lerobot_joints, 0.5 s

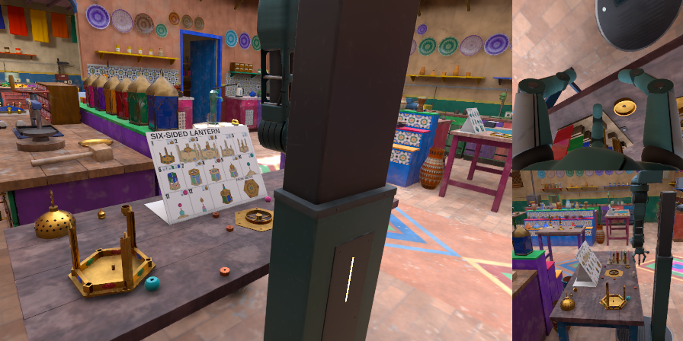R joints 80 -2 86 -39 -71 -104, 70 -314 53, 0 0 -100, 84 54 0, 73, tips 0 -45 152, 39 22 152, -39 22 152. Torso joints 834. Base. Camera -465 461 466, 76 -58 -29, -59 -81 6
{"j1.pos": 79.8, "j2.pos": -2.1, "j3.pos": 86.1, "j4.pos": -39.1, "j5.pos": -71.0, "j6.pos": -103.8, "grip.pos": 49, "thumb_x.pos": 0.0, "thumb_y.pos": -45.3, "thumb_z.pos": 152.5, "index_x.pos": 38.6, "index_y.pos": 22.3, "index_z.pos": 152.1, "middle_x.pos": -38.6, "middle_y.pos": 22.3, "middle_z.pos": 152.1, "t1.pos": 834.1, "forward.pos": 0.0, "left.pos": 0.0, "turn_left.pos": 0.0}

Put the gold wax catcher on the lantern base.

{"j1.pos": 80.2, "j2.pos": -2.2, "j3.pos": 86.3, "j4.pos": -38.8, "j5.pos": -70.7, "j6.pos": -104.2, "grip.pos": 50, "thumb_x.pos": 0.0, "thumb_y.pos": -45.5, "thumb_z.pos": 152.1, "index_x.pos": 38.7, "index_y.pos": 22.9, "index_z.pos": 152.1, "middle_x.pos": -38.6, "middle_y.pos": 22.8, "middle_z.pos": 152.1, "t1.pos": 834.0, "forward.pos": 81.3, "left.pos": 3.3, "turn_left.pos": 4.9}
